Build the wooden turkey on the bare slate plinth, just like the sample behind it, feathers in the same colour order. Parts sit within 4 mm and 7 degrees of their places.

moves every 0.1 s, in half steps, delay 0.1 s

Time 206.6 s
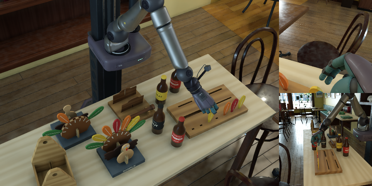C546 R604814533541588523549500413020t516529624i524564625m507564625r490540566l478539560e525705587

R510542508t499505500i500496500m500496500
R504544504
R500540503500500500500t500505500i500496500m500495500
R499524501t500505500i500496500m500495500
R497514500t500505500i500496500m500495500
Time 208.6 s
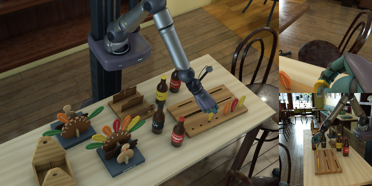C546 R606816534541588523549500413002t515539624i523556625m507555625r490541557l479540552e527706587

hold
Rr499501499l500501499
hold
R494498500
Rr500502499l500501499
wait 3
R489476502
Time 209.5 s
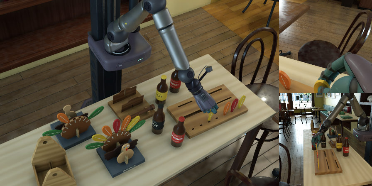C546 R605816534541588523549500413002t515539624i523556625m507555625r490543556l478542551e526706587

R476452503499500499500
R455420503497498497500
R436400504493496495500
R422390503489494494500
R411388502485490492500
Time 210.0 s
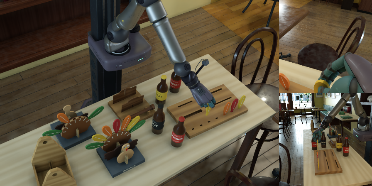C546 R597801534542588521550496414002t515539624i523556625m507555625r490544556l478542551e515698593

R401392500481488490500
R394396501477486489500t500513496
R385404498475484490500
R381410497473484494500
R377420495473486500500
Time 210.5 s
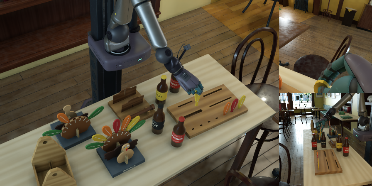C546 R577782534546588512557480421002t515539625i523556625m507555625r490544556l478542551e498689607

R373430496473488506500
R366442494475492511500
R362452493475494514500
R359466493475496517500
R357478494475496520500
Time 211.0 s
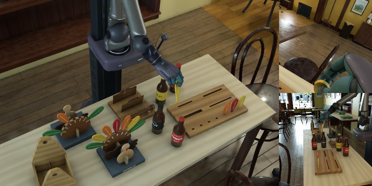C546 R551770532540592498563471429002t515539625i523556625m507555625r490544556l478542551e487687622

R357492494475496520500
R357504494473498521500
R357516494473498521500
R359528495475502526500
R361536496480508529500
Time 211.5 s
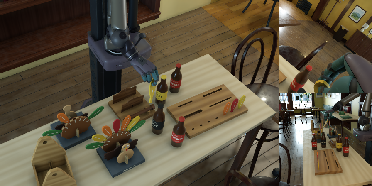C546 R523771529527594481569468435002t515539625i523556625m507555625r490544556l478542551e484687630

R368546497485514535500
R377552498491520538500
R384556500496522541500
R391558499501526543500
R395560500502526544500
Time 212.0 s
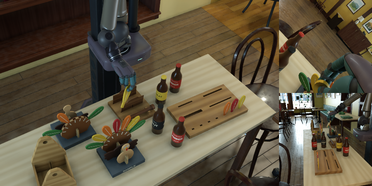C546 R498781529500596474567480428002t515539625i523556625m507555625r490544556l478542551e484687632

R397568502503526543500
R397572502505524539500
R401572500505520530500
R411568500505514520500
R429558496504508513500
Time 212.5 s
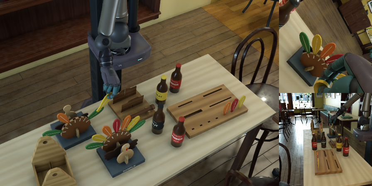C546 R477795529474594478558497419002t515539625i523556625m507555625r490544556l478542551e486687624

R448544493
R469528493
hold
hold
hold
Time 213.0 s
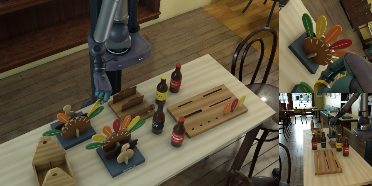C546 R470801528471594480557500418002t515539625i523556625m507555625r490544556l478542551e488687615

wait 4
R501500501
hold
hold
R501500501
hold
hold
hold
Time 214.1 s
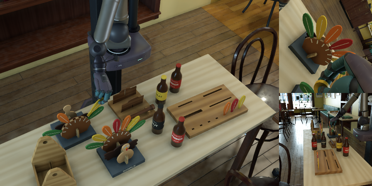C546 R471801528471594480557500418002t515539625i523556625m507555625r490544556l478542551e488687615

R493494495502500496500
R488490492505500493500
R481488488508500490500
R479488489508500490500
R479488489508500490500
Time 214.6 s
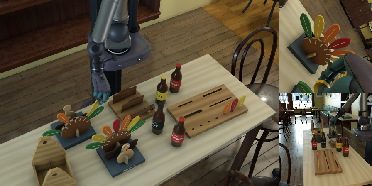C546 R469799526475595482557500418002t515539625i523556625m507555625r490544556l478542551e488687613

R481488490509500492500
R485494492
R490498492
R493504495
R495506494
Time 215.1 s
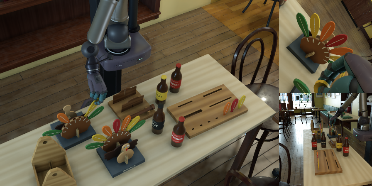C546 R466799525478597486557501418002t515539625i523556625m507555625r490544556l478542551e488688610

R496506496
R496506496
R493510495
R488514495
R482520492
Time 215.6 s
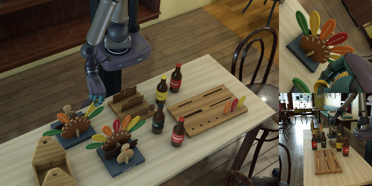C546 R465800523478597486557501418002t515539625i523556625m507555625r490544556l478542551e488688607

R481522490
R485518492
hold
hold
hold
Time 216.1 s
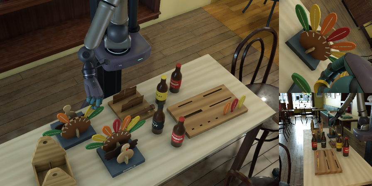C546 R463803522478597486557501418002t515539625i523556625m507555625r490544556l478542551e488689602

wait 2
Rt499509497i500496499m499494497
Rt500503499i500499499m499498499
Rt500499500i500501500m500501500
R503496503t500497500i500503500m500503500
R514482509t500495500i500505500m501505500
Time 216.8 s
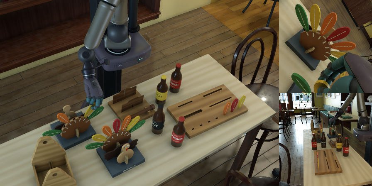C546 R463803522478597486557501418005t515537625i524557625m507557626r490544556l478542551e488689602

R530466519t500490500i500509500m500509500r500498504l500498504
R555450526500498500500t500493500i500505500m500507500r500499503l500499503
R581440530500494500500m499504500r500498507l501498505
R606438525504488502500r500499504l501499502
R624442521508482503500r500500504l500500502
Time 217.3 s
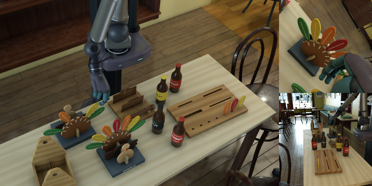C546 R474794526479597486559502419021t515529625i524564625m507565626r490541562l478540556e487687618

R635450516511476506500r500500502l500500502
R642458515512472508500t500501500r500500502
R645466515514470509500r500500502
R646470516515468511500r500500502l500500502
R646476516515470511500r500499501
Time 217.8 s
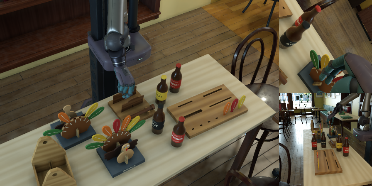C546 R502786529475596490573511432020t515530625i524564625m506565626r490541565l478540558e485687625

R648480518514472512500r500499501l501500501
R649484519511478512500
R650486521508484512500l501499501
R649490522505490512500
R650492523502496509500
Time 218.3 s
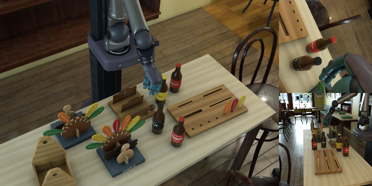C546 R531783533468595493580523445020t515530625i524564625m506565626r490540566l479539560e489687619

R649496525500502508500
R650498526497506506500
R649502528497506506500
R649504528497506506500
R647506529495506507500
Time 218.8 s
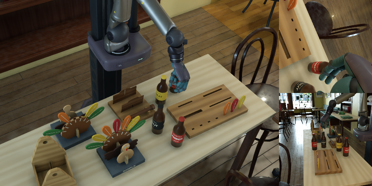C546 R560783537463593493578527443020t515530625i524564625m506565626r490540566l479539560e500689611

R647510532495508507500
R646512533495508507500
R644514534494508505500
R643518536493510504500
R643520536490514501500e613552500
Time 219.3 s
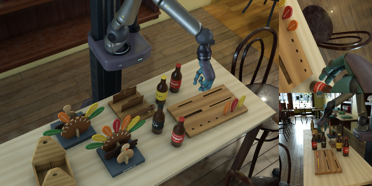C546 R586785543458591492574529439020t515530625i524564625m506565626r490540566l479539560e515694605

R641524537487520498500
R641528540483524493500
R638532540481526490500
R638536540478528488500
R635542540477528486500
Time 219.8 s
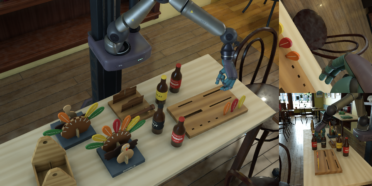C546 R617791550460591490563519425020t515530625i524564625m506565626r490540566l479539560e541708608

R634548541477526483500
R628556541478524485500
R621562539481520485500
R606570534486514488500
R584574527490510492500
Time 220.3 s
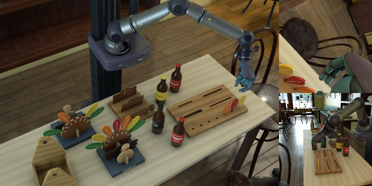C546 R643802557466592483551503414020t515530625i524564625m506565626r490540566l479539560e561730614

R554568518495504494500
R531556510
R512534505
hold
R500506503
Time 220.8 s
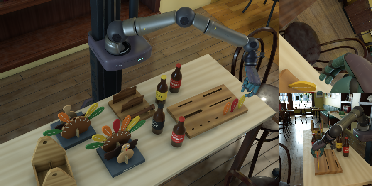C546 R650813560468593482550500413020t515530625i524564625m506565626r490540566l479539560e567742614

hold
hold
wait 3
R494496500
hold
R494496500
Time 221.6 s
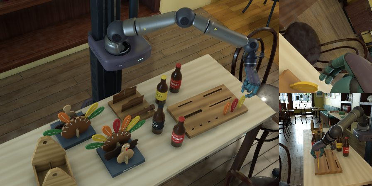C546 R650813560468593482550500413020t515530625i524564625m506565626r490540566l479539560e567742614

hold
hold
R497516500
R497534500499502501500t500506500i500495500m500494500
R497552500
R499560501t500506500i500495500m500494500
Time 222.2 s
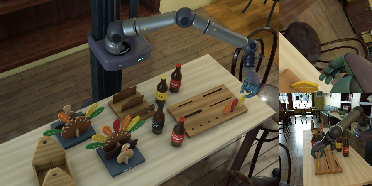C546 R650816560468593481549500413015t515532625i524561625m506562626r490540566l479539560e568744614

R499556501500500500500t500506500i500495500m500494500
R496544501t500506500i500495500m500494500
R497526500t500506500i500494500m500494500
R496514501t500505499i499498500m500498499
Rt501510496i499497498m499497497r500500499l500501499
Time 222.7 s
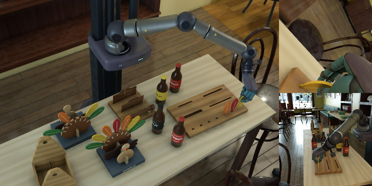C546 R650825560467593481549500413003t515537626i524555626m507555627r490540566l479539560e569748614

Rt502515494i498495497m499495496r500500497l500500497
Rt502516494i499494497m499493496l501500497
R497496500m500493497r500500497l501500497
R497484500t502514495r500500497l501501497
R497470500r500500497
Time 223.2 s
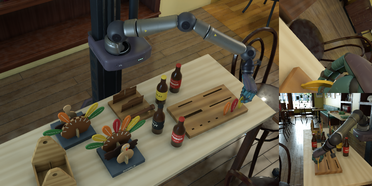C546 R650826560467593481549500413002t515539625i524556625m506555625r490540563l479539556e569748614

R499460501
R499460501r500500497l500500498
R499470501
hold
Rr500501498l500501498
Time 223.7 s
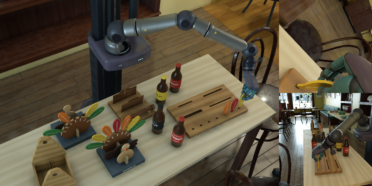C546 R650820560467593481549500413002t515539625i524556625m507556625r491540559l479540553e568746614

hold
hold
R489474502r499501499l500501499
R476448506501500499500
R451420509506500500500
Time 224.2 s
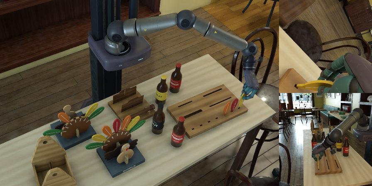C546 R650818560467593481549500413002t515539625i524556625m507556625r490541557l478541551e567743615

R424406509510500502500i498493498r500502499
R399406502517500504500
R380414492522498504500
R371424482527498506500
R365432473531500507500
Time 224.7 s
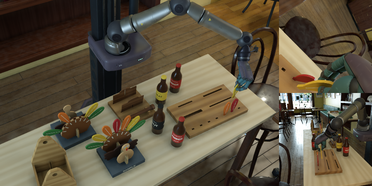C546 R634801560466593490550509414001t515539625i524556626m507555625r490543556l478542551e553719614

R363440467532500509500
R362446463535502509500
R361452456536502510500
R361456453536502510500
R360462449533502510500
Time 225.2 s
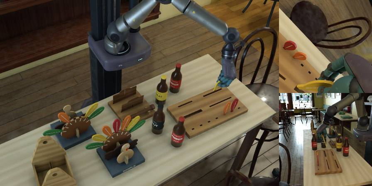C546 R607790554461591511548530418001t515539625i524556626m507555625r490543556l478542551e535704606

R360466449531502510500
R358468447526504508500
R360472446522504504500
R358474444517504501500
R360476443513504499500
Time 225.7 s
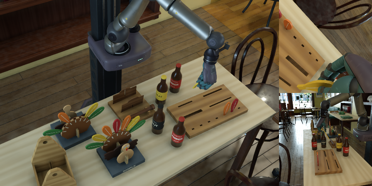C546 R583785545456586527545547424001t515539625i524556626m507555625r490543556l478542551e523698601

R357478443509506495500
R357480443506506495500
R357482443503506492500
R357484443503506492500
R356488441503506492500
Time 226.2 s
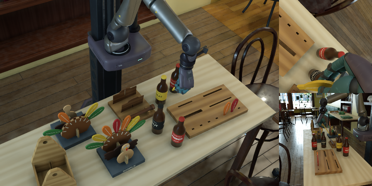C546 R553780533461585535543551425001t515539625i524556626m507555625r490543556l478542551e507692601

R356490441503506492500
R356492441500504492500
R356492441500504492500
R357494443502504490500
R356496441502506490500
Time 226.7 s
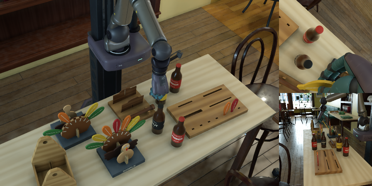C546 R528779522466587537544549425001t515539625i524556626m507555625r490543556l478542551e501691600

R356498441502506490500
R356500444501506489500
R354502446498506486500
R353502447495506483500
R354504448493504480500
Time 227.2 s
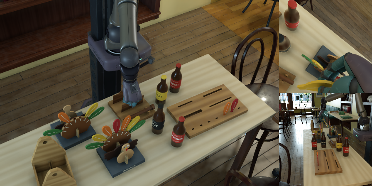C546 R498779509476589539545546423001t515539625i524556626m507555625r490543556l478542551e493693592

R353506450489504475500
R352510453486504470500
R349512455483504467500
R349514458482504465500
R348516459481502464500
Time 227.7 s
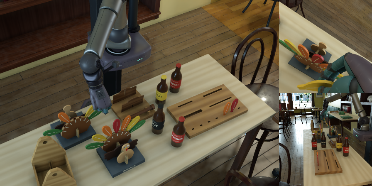C546 R470781499494594533550532419001t515539625i524556626m507555625r490543556l478542551e480698582

R349520464482502462500
R349524467482502462500
R349528472485500462500
R348534478485500465500
R352540485488500468500
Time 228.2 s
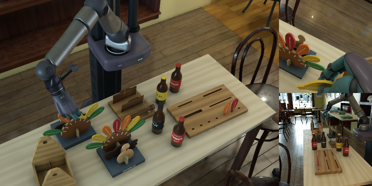C546 R442785491518596523554509417001t515539625i524556626m507555625r490543556l478542551e458711570

R359548495490500474500
R383556511492500483500
R412562522495500488500
R453558529
R483548526
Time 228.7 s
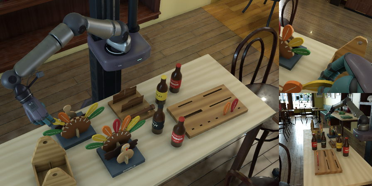C546 R418796491532593517555497416001t515539625i524556626m507555625r490543556l478542551e440727567

R499530520
hold
R503504506
hold
hold
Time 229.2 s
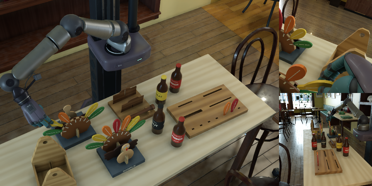C546 R417801494533593517555496416001t515539625i524556626m507555625r490543556l478542551e439727567

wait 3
R504498504
hold
R506498503
hold
hold
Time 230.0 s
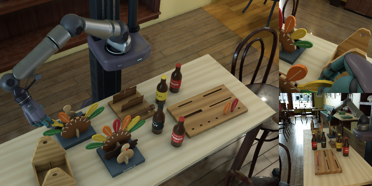C546 R418801494533593517555496416001t515539625i524556626m507555625r490543556l478542551e439726567

hold
R505500506497500500500e506498497
R508500509496498498500
R510502508
R507504505
R507506502
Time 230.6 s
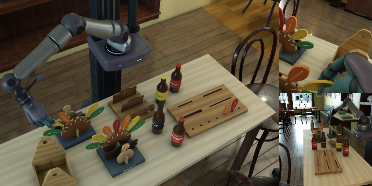C546 R419801494533593516555494417001t515539625i524556626m507555625r490543556l478542551e440726567

R506508500
R506508500
R504508502
R508508506
R514512512
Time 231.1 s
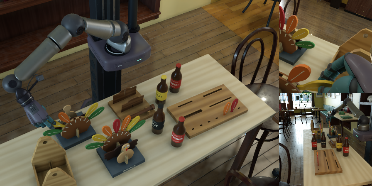C546 R420803494533593516555494417001t515539625i524556626m507555625r490543556l478542551e440726567

R519516515
R520520517
R516516512
hold
hold
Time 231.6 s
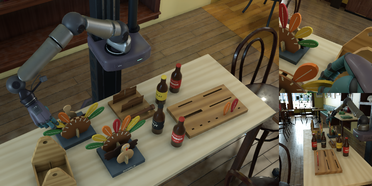C546 R423806496533593516555494417001t515539625i524556626m507555625r490543556l478542551e441724568

hold
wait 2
R500500503t502507498i499496499m499497499
R500498503t501500500i500499500m500499500
Rt500498500i500502500m500502500
R499496501t500496500i500504500m500504500
